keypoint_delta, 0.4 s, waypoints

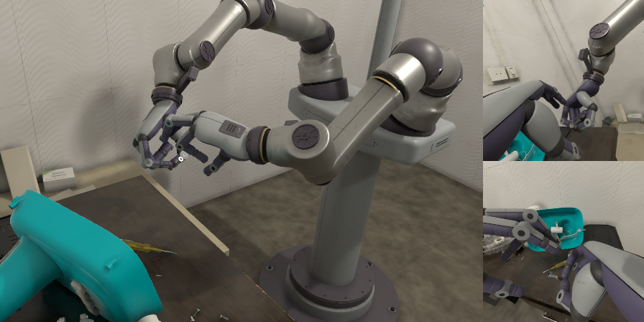R -111 481 797, 47 76 -44, -78 12 -62, 0, tips 17 42 113, 23 56 114, 6 32 79, -11 28 71. L -76 420 776, -56 73 38, 75 65 -12, 87, tips 17 0 137, 27 -102 138, 6 -104 138, -11 -31 88. Camera 1340, 3 49 87, 100 -5 0

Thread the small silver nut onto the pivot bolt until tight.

R500500500t501508495i500495498m500500500r500500499 L500500501479472524520529475t500482500i498517500m500520500r500500500
